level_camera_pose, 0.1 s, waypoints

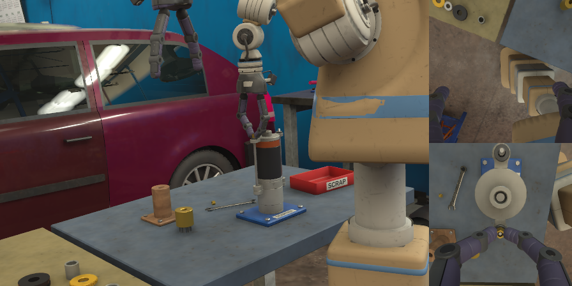R 82 239 1311, 0 100 0, 64 0 -77, 6, tips 0 -12 145, 0 11 146. L -67 44 929, 0 100 0, 43 0 90, 126, tips 0 75 146, 0 -74 147. Base. Camera 470, -1 19 98, 100 7 0
R520560578500600500564500423006t500500500i500500500 L483511482500600500543500590126t500500500i500500500 B500500500

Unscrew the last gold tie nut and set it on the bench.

R520560578500600500591500458000t500509496i500488495
